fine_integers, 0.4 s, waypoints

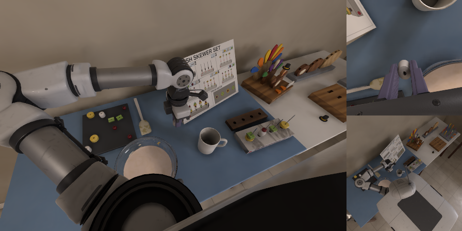R 536 -162 149, 1 1 -100, -100 4 -1, 20. Base. Head -22 52. Camera 240 -28 604, 57 -23 -79, -38 -93 0
53601,-16248,14939,-21688,22588,29,1977,0,0,0,-3848,9084

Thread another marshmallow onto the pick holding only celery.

45389,-25869,16939,-21609,22727,38,1766,-53,-41,-1,-3856,9083
